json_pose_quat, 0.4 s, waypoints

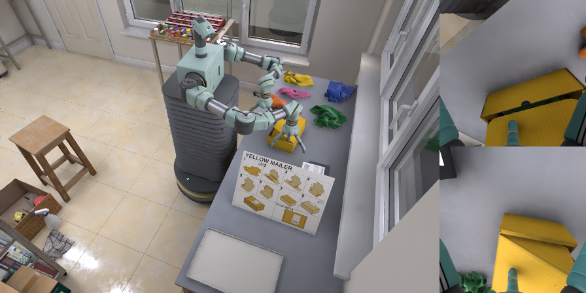R 594 -154 856, 6 -5 -100, -88 47 -8, 142, tips 0 -103 132, 89 52 133, -89 51 133. L 401 32 848, 3 -2 -100, 6 100 -2, 142, tips 0 102 133, 88 -51 134, -87 -50 134. Base. Camera 650 -1278 2036, -26 61 -75, 93 36 -3
{"right": {"position": [0.594, -0.154, 0.856], "rotation": [0.014, -0.514, 0.857, -0.037], "gripper": 0.142, "thumb": [0.000, -0.103, 0.132], "index": [0.089, 0.052, 0.133], "middle": [-0.089, 0.051, 0.133]}, "left": {"position": [0.401, 0.032, 0.848], "rotation": [0.017, 0.029, 0.999, -0.008], "gripper": 0.142, "thumb": [0.000, 0.102, 0.133], "index": [0.088, -0.051, 0.134], "middle": [-0.087, -0.050, 0.134]}, "base": [0.000, 0.000, 0.000]}

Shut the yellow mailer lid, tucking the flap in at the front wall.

{"right": {"position": [0.594, -0.154, 0.855], "rotation": [0.013, -0.516, 0.855, -0.039], "middle": [-0.088, 0.053, 0.133]}, "left": {"position": [0.407, 0.032, 0.848], "rotation": [0.015, 0.024, 1.000, -0.007], "middle": [-0.094, -0.050, 0.130]}}
